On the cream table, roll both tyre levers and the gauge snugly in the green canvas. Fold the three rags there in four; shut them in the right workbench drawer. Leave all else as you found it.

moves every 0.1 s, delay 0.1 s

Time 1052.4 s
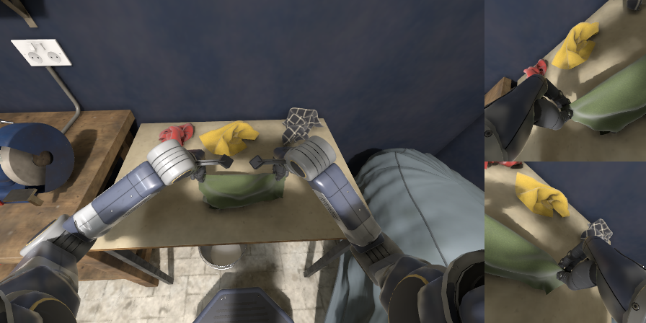C550 R525625341500600500495500600000t516537625i523552626m504552626r487547622l472549609e576624279 L466625339500600499505499400000t516461623i521451625m507453626r488453622l473412610e402608284 E497550

hold
hold
hold
hold
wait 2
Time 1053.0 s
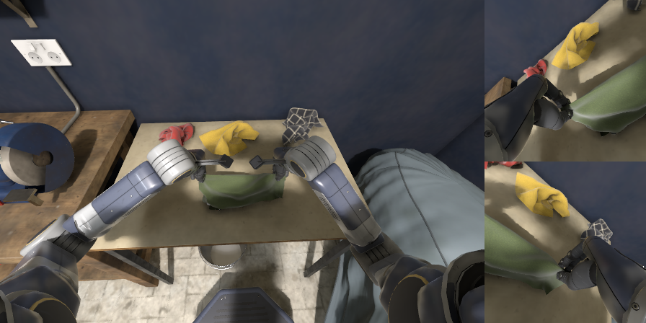C550 R525625341500600500495500600000t516537625i523552626m504552626r487547622l472549609e576624279 L466625339500600499505499400000t516461623i521451625m507453626r488453622l473412610e402608284 E497550

hold
hold
hold
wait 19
R500504500 L499502503
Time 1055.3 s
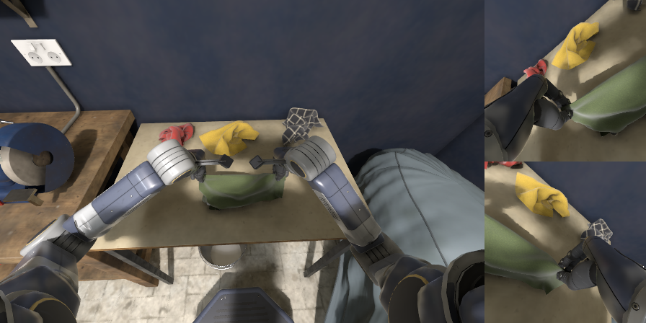C550 R525625341500600500495500600000t516537625i523552626m504552626r487547622l472549609e576624279 L466625339500600499505499400000t515461623i521451625m507453626r488453622l473412610e402608284 E497550

R500509501 L499504506
R500511501 L500505508
R500510501 L500505508
R499510501 L500505507
